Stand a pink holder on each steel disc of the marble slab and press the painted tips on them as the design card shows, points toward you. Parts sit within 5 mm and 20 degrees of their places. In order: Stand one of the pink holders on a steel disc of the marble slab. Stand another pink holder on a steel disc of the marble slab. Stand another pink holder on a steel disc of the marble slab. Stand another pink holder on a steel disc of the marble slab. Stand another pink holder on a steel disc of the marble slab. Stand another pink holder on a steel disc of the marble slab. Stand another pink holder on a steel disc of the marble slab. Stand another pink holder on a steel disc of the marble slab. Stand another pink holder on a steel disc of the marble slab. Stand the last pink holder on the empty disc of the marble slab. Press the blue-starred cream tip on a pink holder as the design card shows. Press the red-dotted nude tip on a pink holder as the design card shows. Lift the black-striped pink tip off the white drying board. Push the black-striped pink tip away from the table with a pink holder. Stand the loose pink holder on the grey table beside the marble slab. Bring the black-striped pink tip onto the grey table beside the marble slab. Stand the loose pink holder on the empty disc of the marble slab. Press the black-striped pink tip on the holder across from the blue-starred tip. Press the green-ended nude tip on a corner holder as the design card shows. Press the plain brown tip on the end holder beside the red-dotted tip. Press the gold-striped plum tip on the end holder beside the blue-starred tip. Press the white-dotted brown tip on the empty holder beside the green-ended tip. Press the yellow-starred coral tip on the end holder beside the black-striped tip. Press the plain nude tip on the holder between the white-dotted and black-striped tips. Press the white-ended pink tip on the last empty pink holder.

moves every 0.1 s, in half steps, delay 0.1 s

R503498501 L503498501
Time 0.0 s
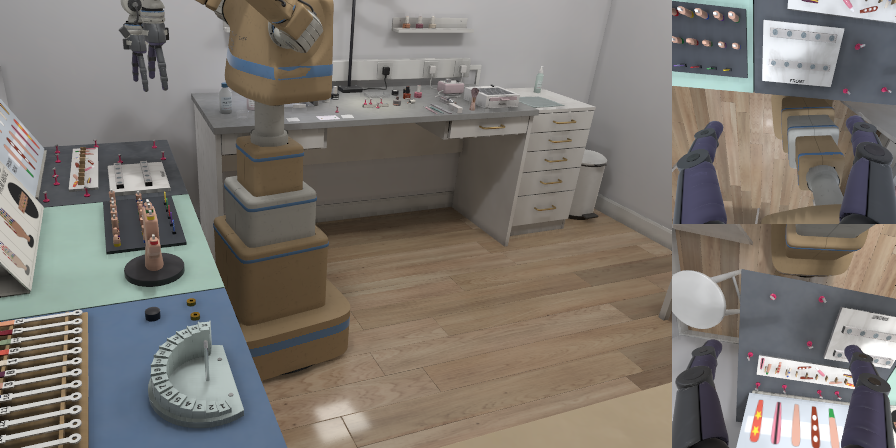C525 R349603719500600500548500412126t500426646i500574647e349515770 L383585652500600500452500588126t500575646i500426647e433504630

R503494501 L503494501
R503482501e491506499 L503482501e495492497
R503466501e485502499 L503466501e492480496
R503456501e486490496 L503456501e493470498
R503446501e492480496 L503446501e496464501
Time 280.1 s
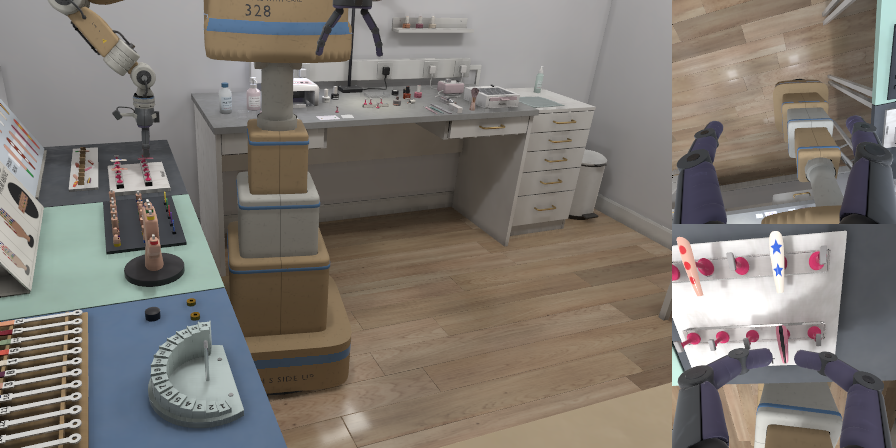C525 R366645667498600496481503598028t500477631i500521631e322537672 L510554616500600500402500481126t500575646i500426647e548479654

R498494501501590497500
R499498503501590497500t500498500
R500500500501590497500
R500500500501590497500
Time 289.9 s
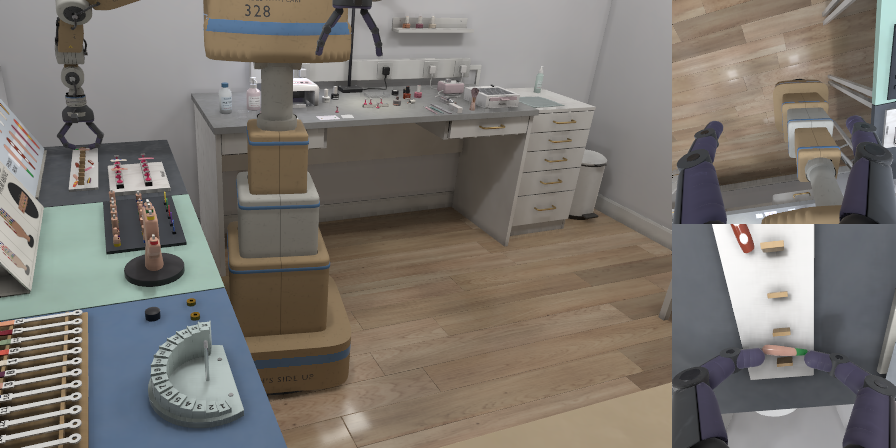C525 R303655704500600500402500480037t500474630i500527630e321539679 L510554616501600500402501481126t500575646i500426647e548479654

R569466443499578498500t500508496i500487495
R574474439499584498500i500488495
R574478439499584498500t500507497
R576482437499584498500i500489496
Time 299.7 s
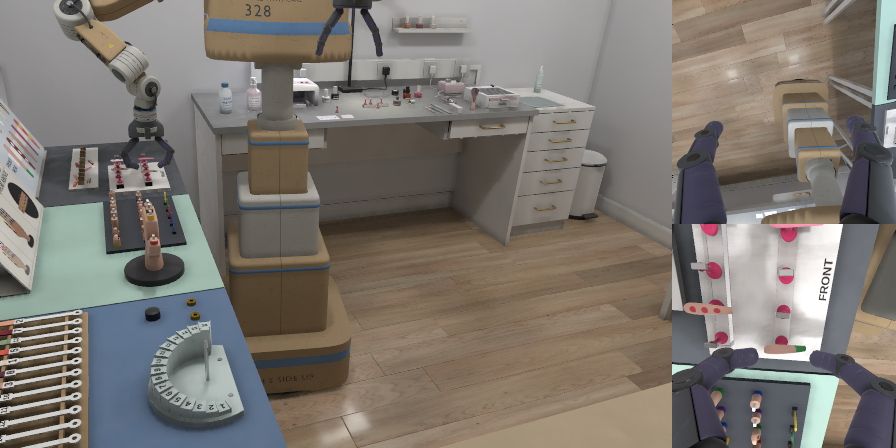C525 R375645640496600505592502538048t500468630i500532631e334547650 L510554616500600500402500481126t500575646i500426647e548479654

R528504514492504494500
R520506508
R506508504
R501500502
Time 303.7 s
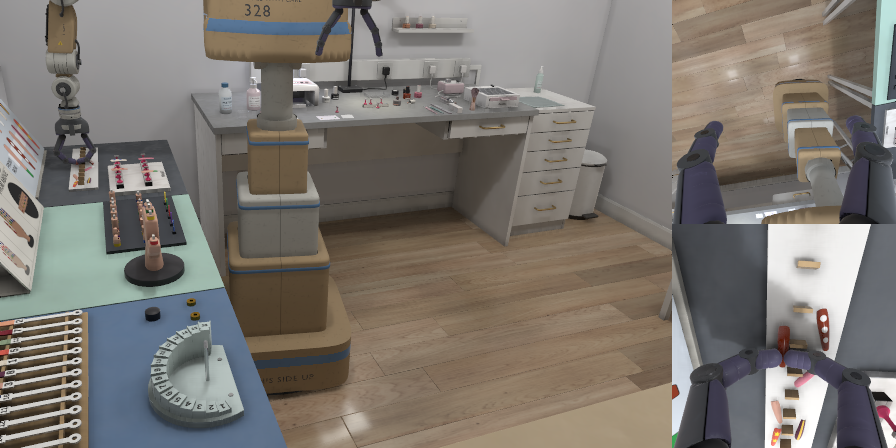C525 R311655671500600500593500538001t500490630i500508630e320528672 L510554616501600500402501481126t500575646i500426647e548479654

R567444454502440499500
R584462442503424501500
R586476437503418501500
R588486436502418499500
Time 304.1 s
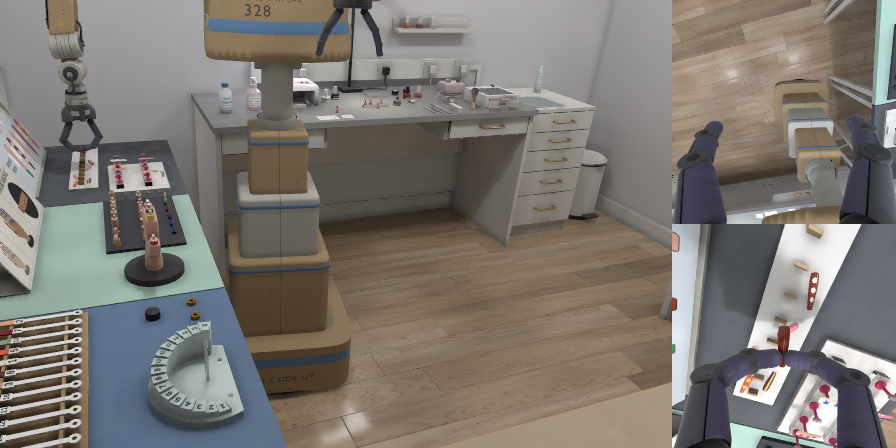C525 R322643663499600501573500569001t500490629i500507630e319518673 L510554616501600500402501481126t500575646i500426647e548479654

R587492439500420500500
R591496438501418502500
R589500438501418502500
R585506440501422502500
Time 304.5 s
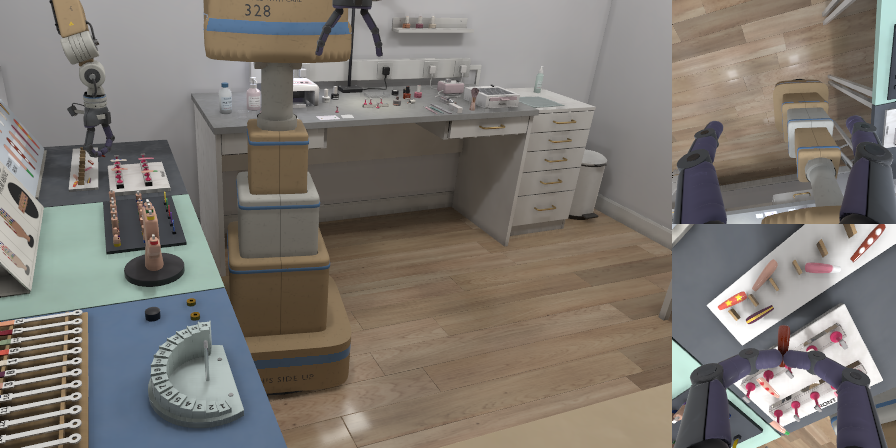C525 R341642649498600500520500598000t500490629i500507630e320524669 L510554616501600500402501481126t500575646i500426647e548479654

R579510446501430502500e528562451
R558512459499446503500
R538512475499466503500
R520508491500484500500
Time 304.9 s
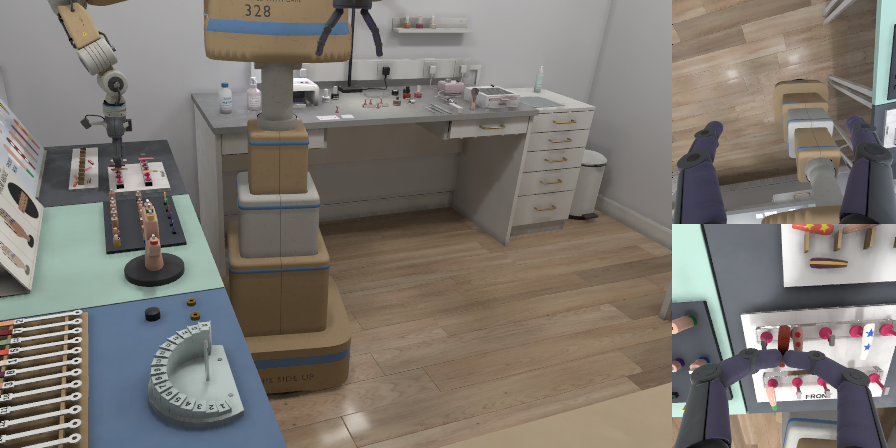C525 R356644637497600499470500595000t500490629i500507630e325536661 L510554616501600500402501481126t500575646i500426647e548479654

hold
R501498502t500502499i500497499
hold
hold
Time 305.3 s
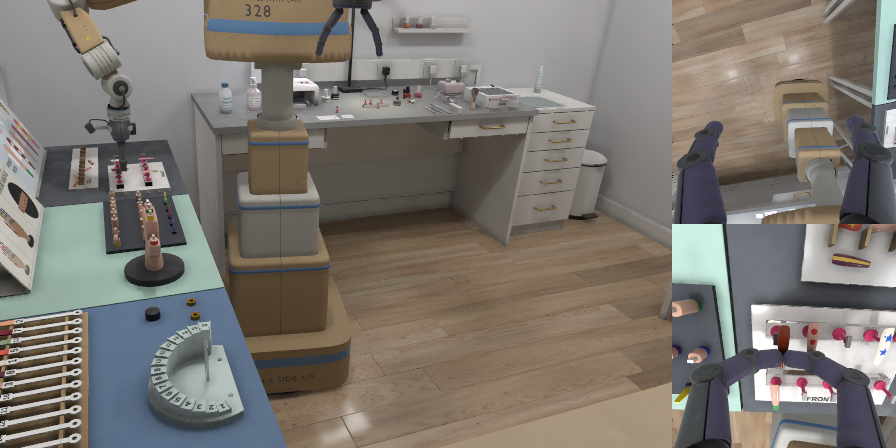C525 R358645635497600499463500593000t500491629i500507630e326538659 L510554616501600500402501481126t500575646i500426647e548479654

R505500496503502503500
R509502489506502504500t500502500i500498499
R508504491505502503500
R503504497
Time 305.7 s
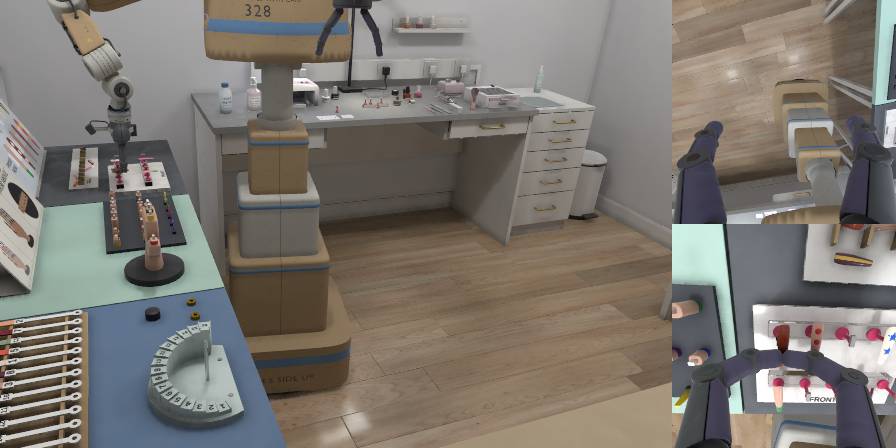C525 R359646634495600501464497593000t500491629i500506630e328540657 L510554616500600500402500481126t500575646i500426647e548479654

R501504502
R501504504t500502499i500497499
Rt500500499i500499499
Rt500497500i500504500
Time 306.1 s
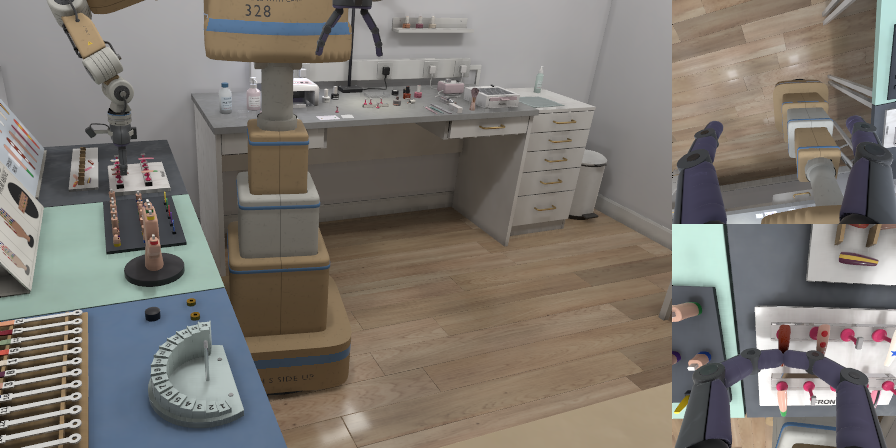C525 R359647633495600502465497593000t500492629i500506630e329542656 L510554616501600500402501481126t500575646i500426647e548479654

Rt500495501i500507501
Rt500495501
Ri500507502
Rt500499500i500504501
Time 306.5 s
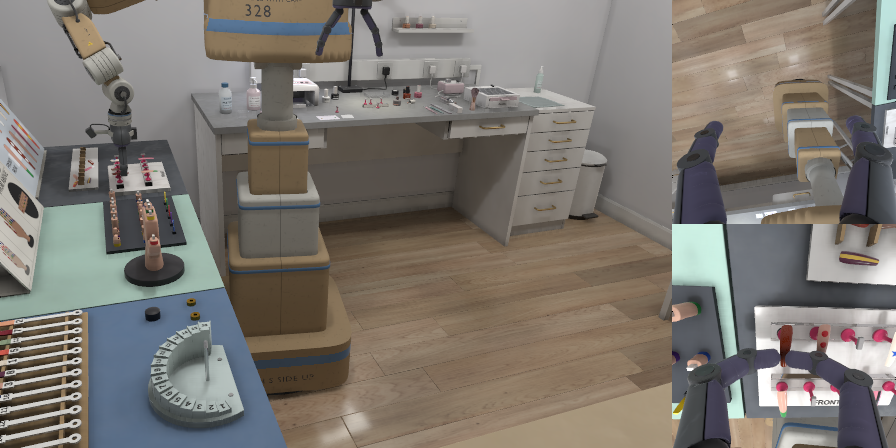C525 R359648633495600502465496593006t500488630i500510630e329542656 L510554616500600500402500481126t500575646i500426647e548479654

R501488502i500501500
R501480502500506500500t500495500i500505500
R501480502499536498500t500483500i500517500
R498484501499570498500t500481501i500518500
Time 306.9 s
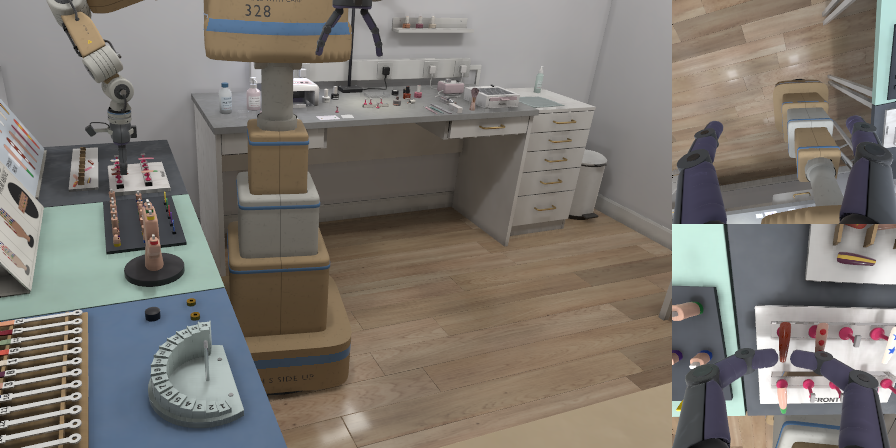C525 R359646633495600502466496594012t500486630i500514631e328541656 L510554616500600500402500481126t500575646i500426647e548479654

R498490501497586499500
R498494501497590499500
R497496499497590499500
R498498501497590499500
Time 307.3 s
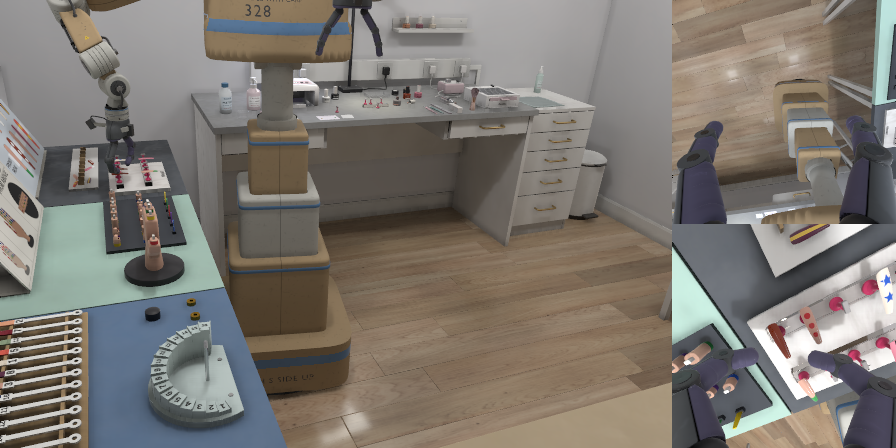C525 R359644633498600503522498597047t500467631i500531631e327539658 L510554616500600500402500481126t500575646i500426647e548479654

R498500501496588499500t500501499
R498500501496586499500
R498500501497580499500
R499500503498564501500
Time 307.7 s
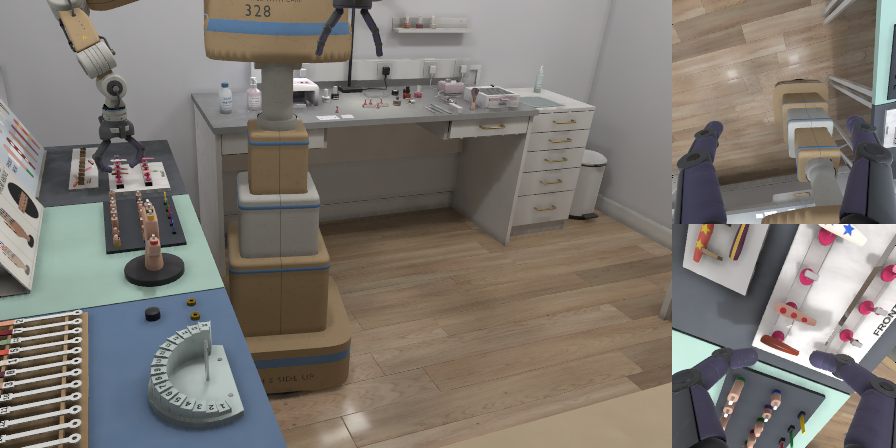C525 R358645633500600501578500563048t500467630i500532631e326539659 L510554616500600500402500481126t500575646i500426647e548479654

R501498502498538501500
R503498501
R501498502500502500500
hold
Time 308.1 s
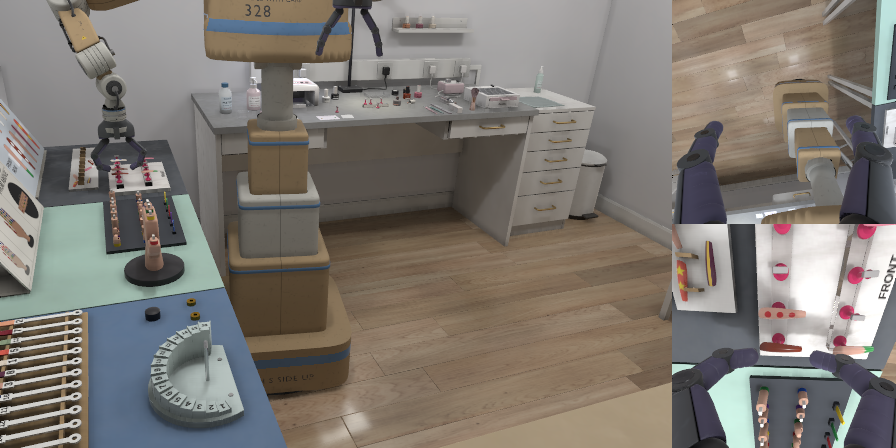C525 R358645633500600500593500536048t500468630i500532631e326539660 L510554616500600500402500481126t500575646i500426647e548479654

R501496502501500497500
R501496502506502487500
R500498500511506475500
R496500501513506468500
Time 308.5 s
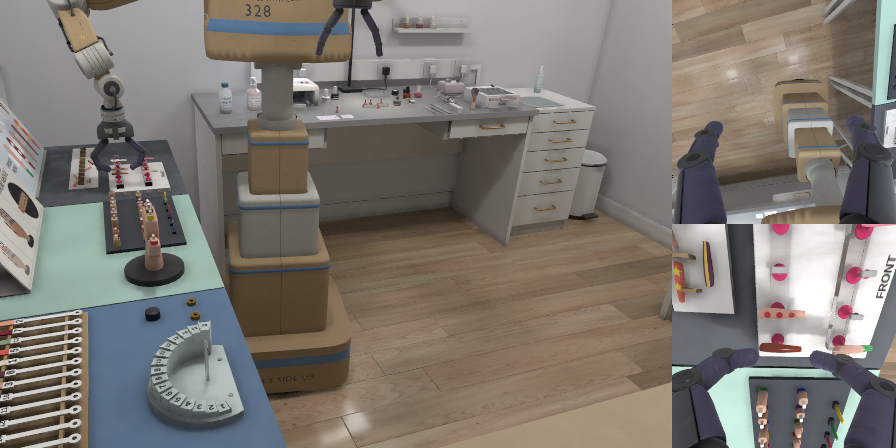C525 R358645633504600502593496535048t500468630i500532631e326539660 L510554616500600500402500481126t500575646i500426647e548479654

R496500499513506470500
R498502501508504480500
R501502502
R503500503
